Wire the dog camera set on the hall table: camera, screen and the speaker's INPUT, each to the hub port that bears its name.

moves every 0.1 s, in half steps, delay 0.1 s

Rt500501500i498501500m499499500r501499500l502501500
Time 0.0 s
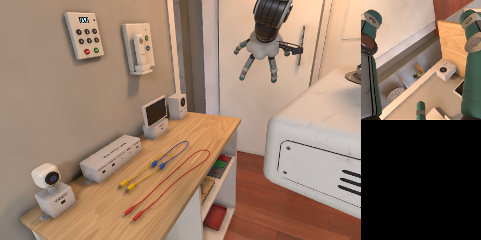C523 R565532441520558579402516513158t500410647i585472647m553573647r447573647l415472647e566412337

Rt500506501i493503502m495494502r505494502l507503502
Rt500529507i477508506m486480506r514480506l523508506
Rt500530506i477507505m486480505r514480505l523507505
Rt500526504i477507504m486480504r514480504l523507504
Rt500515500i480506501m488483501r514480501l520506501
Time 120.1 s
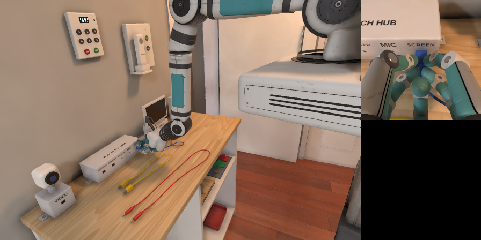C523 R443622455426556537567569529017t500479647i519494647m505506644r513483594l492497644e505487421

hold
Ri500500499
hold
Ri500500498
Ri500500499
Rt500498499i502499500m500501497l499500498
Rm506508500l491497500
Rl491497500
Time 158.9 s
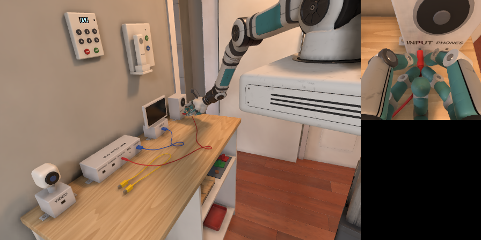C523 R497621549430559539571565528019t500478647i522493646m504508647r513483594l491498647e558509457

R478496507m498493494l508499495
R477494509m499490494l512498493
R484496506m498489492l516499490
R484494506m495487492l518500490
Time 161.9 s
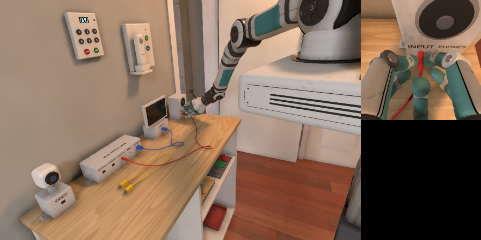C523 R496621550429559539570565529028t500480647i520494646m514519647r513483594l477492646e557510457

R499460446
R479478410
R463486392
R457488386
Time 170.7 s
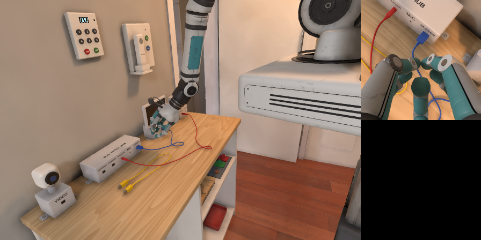C523 R458604455438578496548542577023t500486647i514496646m513518646r513483594l479493647e524461432

R466516382504444476500
R465524386505446479500
R469530387505448479500
R473530396503452478500
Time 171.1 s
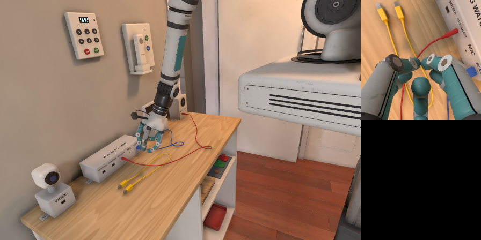C523 R451609428458588477519533593023t500486647i514496646m513518646r513483594l479493647e514460420

R477524412502458482500
R484518432503466486500
R489512452502476490500
R496504474501488496500
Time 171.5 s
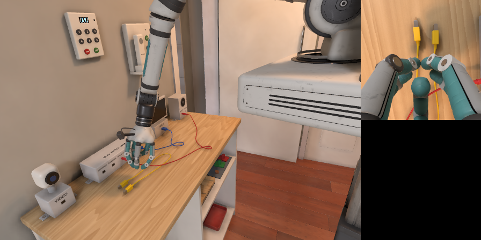C523 R446614410478593471495529596023t500486647i514496646m513518646r513483594l479493647e504465409

hold
hold
R502498500
R499500498498500500500
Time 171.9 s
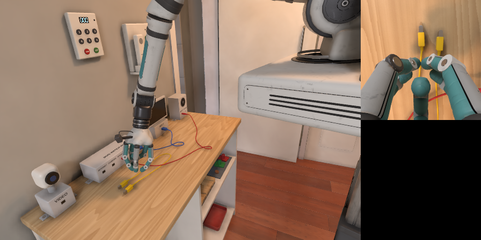C523 R445615408480593470492529596023t500486647i514496646m513518646r513483594l479493647e503466407

R490512489496498493500
R480524481493496486500
R473532475490496483500
R473532475490496483500
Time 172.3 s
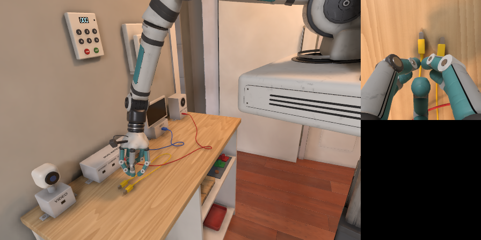C523 R442619405487593466493533594023t500486647i514496646m513518646r513483594l479493647e500472406

R480528481493496486500
R489522487494496490500
R496516493497498495500
R500514498500500500500m501502502
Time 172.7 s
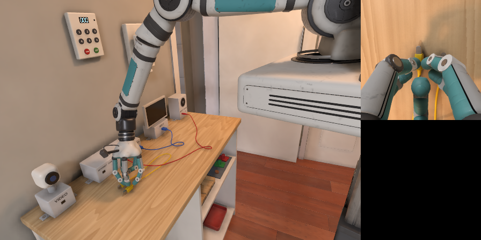C523 R438625401498592461494539592020t500486647i514496646m511514644r513483594l479493647e496485404

R505510495507500514500m504507505
R510504492514500526500m506512506
R514500493517500529500m509518507
R514500495515500529500m511520507
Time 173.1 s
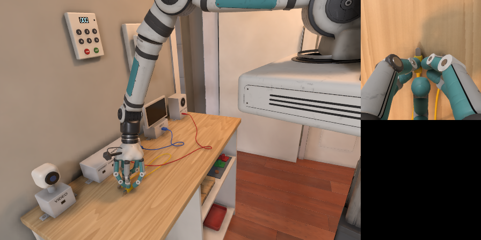C523 R438626400486594468489531594020t500486647i514496646m512515646r513483594l479493647e496481403

R511500497514500524500m510519505
R511500499514500520500m503505501
R511500499510500517500m496491497
R511500499511502515500m493486496
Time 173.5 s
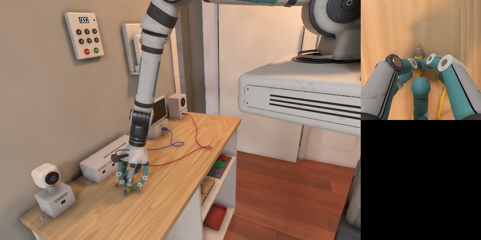C523 R439626399470593476485520597033t500486646i514496646m521533651r513483594l479493647e497475401

R511500499508502510500m493488496
R511502499500500500500m496493497
R508500500492498492500
R508498500487500486500
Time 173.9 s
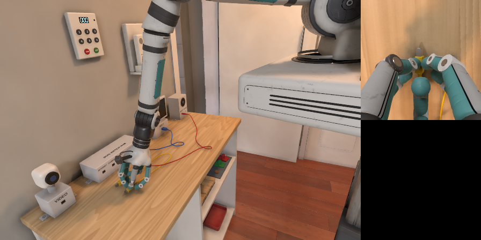C523 R440626399467592478484518597023t500486647i514496646m514519647r513483594l479493647e498473400

R508498500484500483500
R509500498479498484500
R513502497475498492500
R515506498475500502500
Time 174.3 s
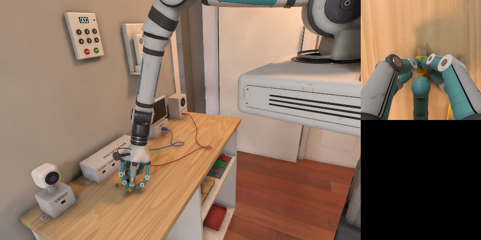C523 R442626398477591465486533593023t500486647i514496646m514519646r513483594l479493647e498477403

R508504500482500508500
R506502500492500506500i499501500
R502502499492500506500
R500504498483500510500i499503501
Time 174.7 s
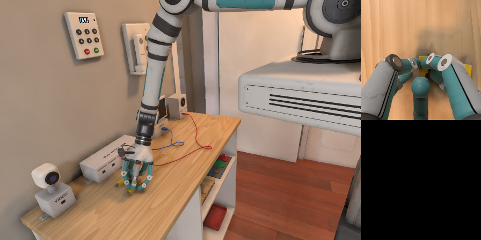C523 R443627398473585454485543589023t500486647i513495646m514519646r513483594l479493647e499481408

R500506500476500514500
R500506500475500516500i501503501
R500506498481500512500
Ri501502500
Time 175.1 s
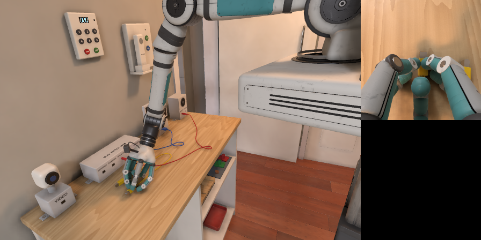C523 R443627398465573441479555581023t500486647i514497648m514519646r513483594l479493647e501487414

Ri500501498
Ri499499498m499500501
Ri498498497l499500500
Ri499498499m498500502l498500501
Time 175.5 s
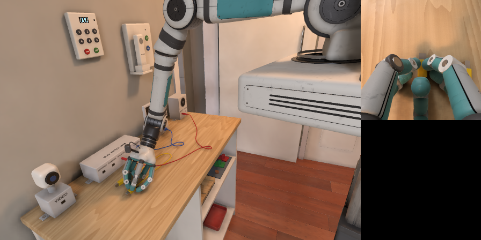C523 R442628397465571440479557580022t500486647i514497646m514517646r513483594l480493646e501490415

Ri500499501m498501502
Rm493493500l509504500
Rm487484488l512505497
Rm488485488l511504497
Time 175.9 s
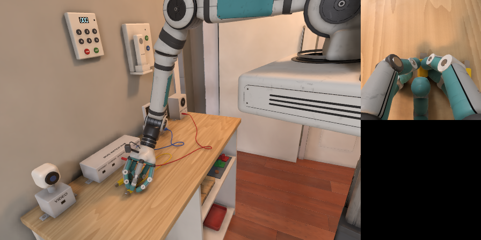C523 R442628397465572440479557580019t500486647i514495646m511514648r513483594l482494647e501489415

Rm491488490l507503497
Rm493493494l508504497
Ri499502500m494496497l509505496
Rt500501499i499502499m495497497l509505495
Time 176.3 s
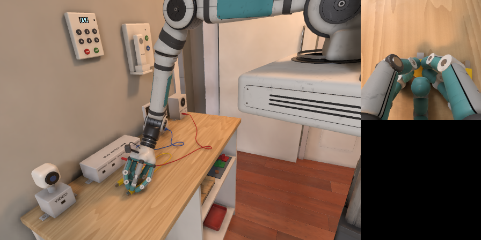C523 R442628397465572440479557580014t500486647i514495647m506507642r513483594l484493648e501490415

Ri498503499l509505495
Ri497503498
Rt500499501
hold
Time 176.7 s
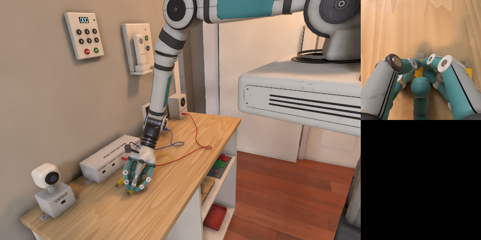C523 R442628397465572440479557580014t500487646i514496647m507508643r513483594l485494648e501490415

hold
Ri500499500
R502488500
R502476500
R502470500
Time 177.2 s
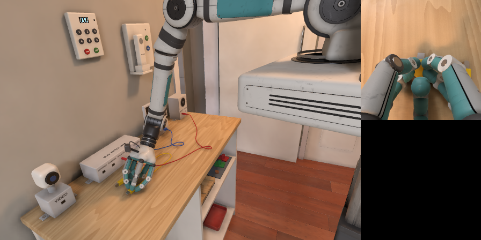C523 R442626397465572440479557580015t500485647i514496647m507508643r513483594l484494648e501489415

R504472501
R502482500
R502492499
hold
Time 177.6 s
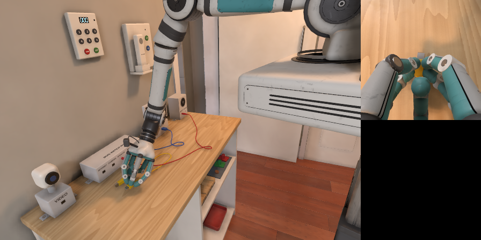C523 R442622397465572440479557580015t500485647i514496647m507508643r513483594l484494648e502484415

hold
R502498500m492490495l509504498
Rm488485487l519507489
Rl519507488
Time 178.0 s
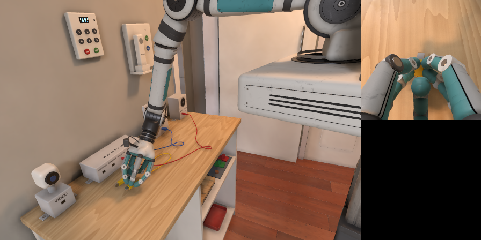C523 R442622397465572440479557580014t500485647i514495647m506507643r513483594l484494649e501484415

Rm489488487
Rt500501499l518510487
Rm488490488l518510488
Rt500503497
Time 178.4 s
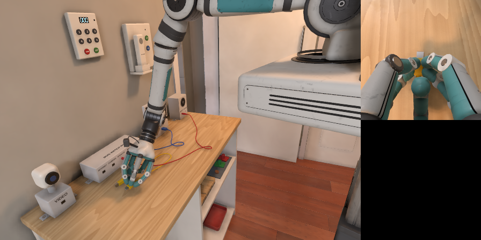C523 R442622397465572440479557580014t500486647i515494647m507505643r513483594l486493647e501484415

hold
hold
hold
R501494502506504491500
R499488504513510481500
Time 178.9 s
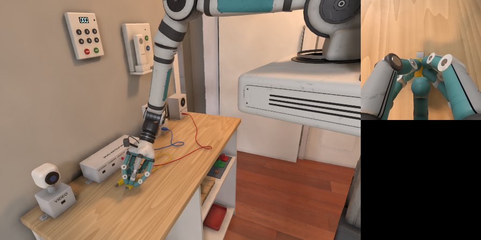C523 R442622397465572440479557580013t500488645i515495647m508506642r513483594l486493647e501484415

R497484505521514472500
R496482507527520468500
R498480510532526471500
R498480510535530476500
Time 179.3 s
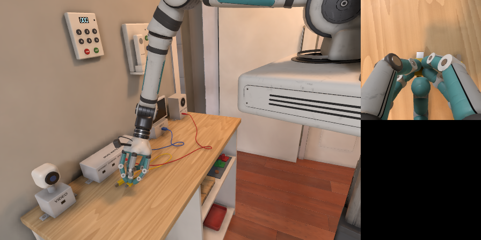C523 R442620399475585455499547588013t500488645i515495647m508506642r513483594l486493647e500475408

R498480508531532483500
R498484508529534493500
R498488510528534497500
R497488514525540506500
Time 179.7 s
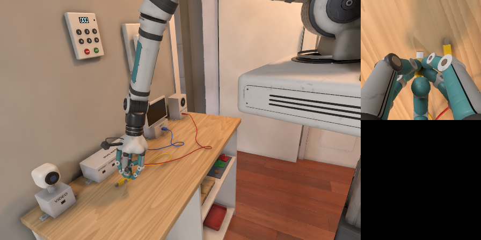C523 R441617402479596482526523594013t500488645i515495647m508506642r513483594l486493647e500466398

R496490516523548516500
R499496518520546518500
R500502515514538518500
R500502515512534519500
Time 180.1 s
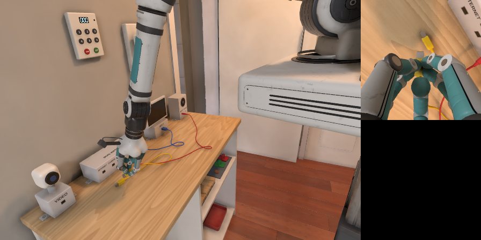C523 R439615406469595507554511583013t500488645i515495647m508506642r513483594l486493647e499462392

R499502514506532524500
R500504516502532525500
R500504516497532528500
R500504516492534533500
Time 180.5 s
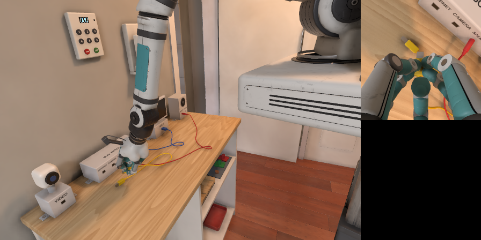C523 R437616410458588521571518568013t500488645i515495647m508506642r513483594l486493647e498464389

R498504518484534537500
R497504520476534539500
R497504520469532542500
R498504516470526536500
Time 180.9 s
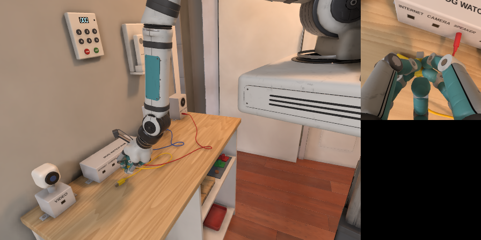C523 R436617414441577525577545545013t500488645i515495647m508506642r513483594l486493647e497469393

R499504514472520530500
R490506514481512520500
R482512516491506510500
R475514518
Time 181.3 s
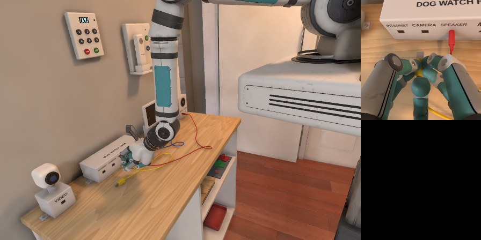C523 R434618417429567520570568522013t500488644i515495647m508506642r513483594l486493647e496476399

R475514516
R481508512
R492504506
hold
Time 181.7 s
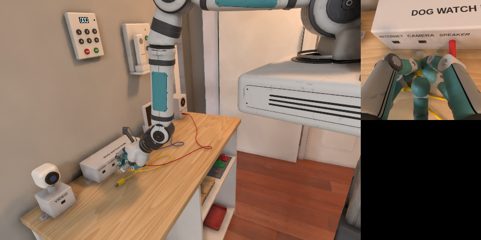C523 R428621421428566521569569521013t500488644i515495647m508506642r513483594l486493647e496480400

hold
hold
hold
R495496503498502500500
R490494508
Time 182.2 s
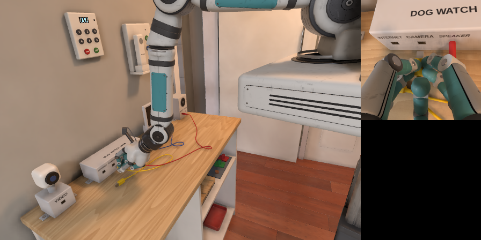C523 R428621421428566521569569520013t500488644i515495647m508506642r513483594l486493647e496481400

R490494508
R492496506500502502500
hold
R500498502500500500500
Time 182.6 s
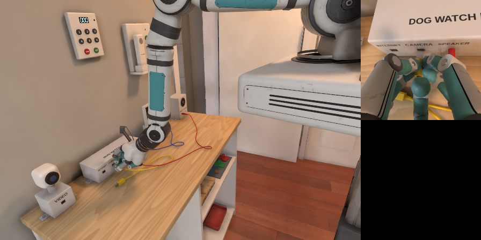C523 R425621423428566521569570519013t500488644i515495647m508506642r513483594l486493647e496481401

hold
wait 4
R500496500
R500496502
R497496503
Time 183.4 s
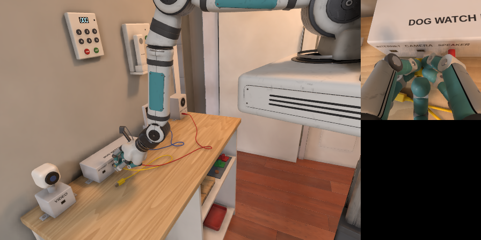C523 R425621423428566521569569519013t500488644i515495647m508506642r513483594l486493647e496481401

R497498503
R497498503
R495498505t500497503
R493498504t500496504
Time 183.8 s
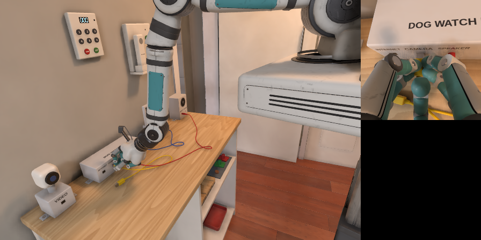C523 R424621423428566521570569519013t500488644i515495647m508506642r513483594l485494647e496481401

R492498506t500495505
R492498506
R490496506t500500501
Rt500504498
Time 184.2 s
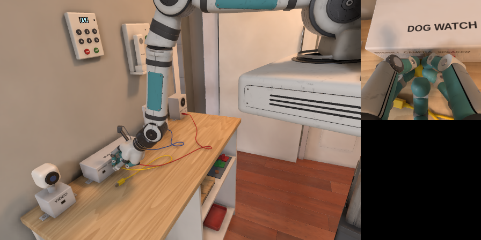C523 R423621424428567521570569519016t500483649i515495647m507506642r513483594l485494647e496482401

hold
R500496502
R504496499
R505498497
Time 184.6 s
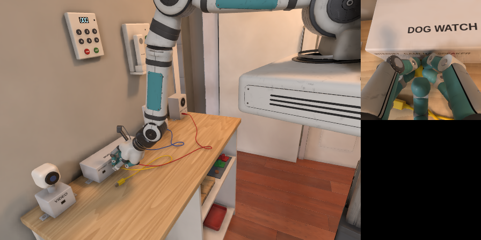C523 R422621424428567521570569519014t500486648i515495647m507507642r513483594l485495647e496482401

hold
R504498499
hold
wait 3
R506496500
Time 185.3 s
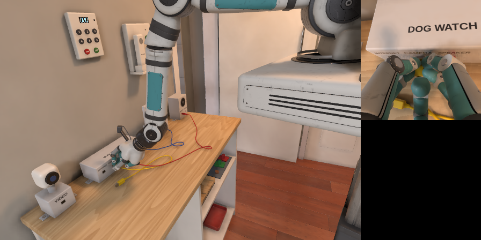C523 R422621424428566521569569519014t500486648i515495647m508506642r513483594l485494647e496482401

hold
hold
Rt500492500i502500499m500502498l499500499
Rt500486499m506508500l492497500
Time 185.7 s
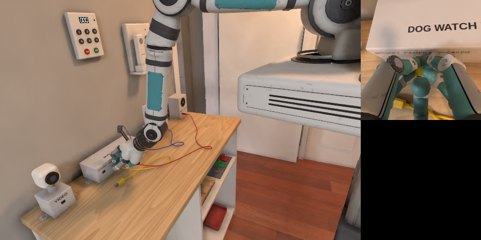C523 R423621424428566521569570519014t500486648i515495647m508506642r513483594l486494647e496482401

Rt500486498l490497500
Rt500496500m506508500l490497500
R502498500t500505500m506510502l497500500
Rt500508501m503507504l501502500
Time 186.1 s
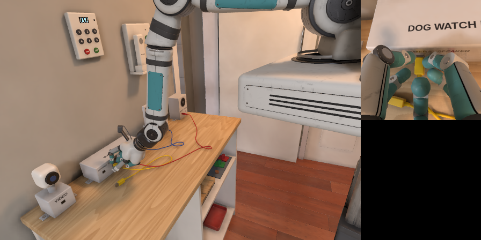C523 R423621424428566521569569519028t500474647i517495646m513513641r513483594l476491647e496481401

Rt500506500m501506505l503502500
Rm498504504
Rm497505504l502501500
Rm497507504
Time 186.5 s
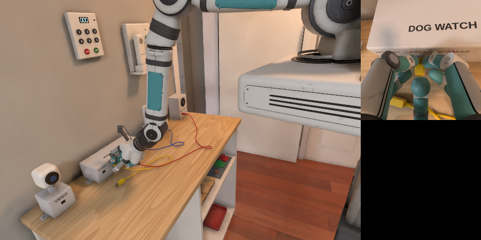C523 R423621424428566521569569519025t500481647i517495646m513516645r513483594l478492647e496481401

Rm500507504
Rm501503501
Rm501500499
R508500494510504502500m502500498
R514500487522508503500
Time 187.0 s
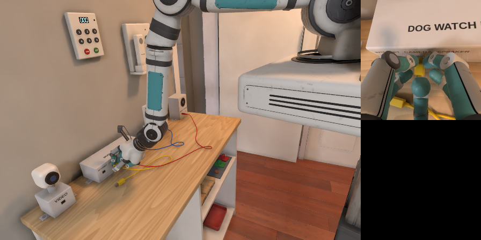C523 R423621424428566521570569519025t500481647i517495646m512518647r513483594l480493647e496481401

R517500484526510502500t500501499m501502500l499500499
R516498485526508502500m500501501
R510498492516506502500
hold
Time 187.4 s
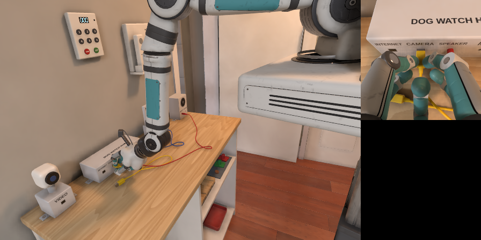C523 R426621421429560537570566527026t500482646i517495646m514518646r513483594l479493646e493484393

R502498500502500500500
R502498500
hold
hold
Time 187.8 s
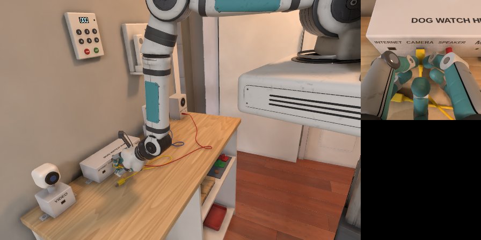C523 R426621421429559539570566528025t500482646i517495646m513518646r513483594l479493646e493485392

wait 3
R500496500
hold
R502498500
hold
Rm494492500l510503500
hold
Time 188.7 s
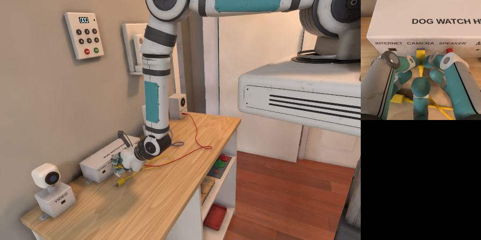C523 R426621421429559539570566528025t500482646i517495646m513518646r513483594l479493646e492485392

Rm494492500
Rm494491498l510503498
Rm495493498
Rl506502499
